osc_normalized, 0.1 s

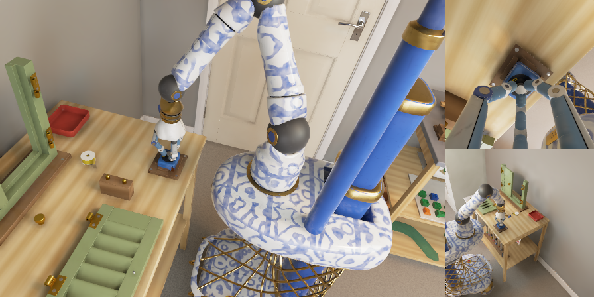R 391 -41 58, 1 -2 -100, -100 -7 -1, 14, tips 0 -14 146, 15 8 146, -11 9 146. Base. Camera 192 709 823, 3 -73 -68, -97 -17 14

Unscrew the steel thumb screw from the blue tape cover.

[0.000, 0.000, 0.000, -0.001, 0.000, 0.010, 0.99, 0.000, -0.029, 0.015, 0.039, 0.021, 0.022, -0.028, 0.020, 0.017, 0.000, 0.000, 0.000]
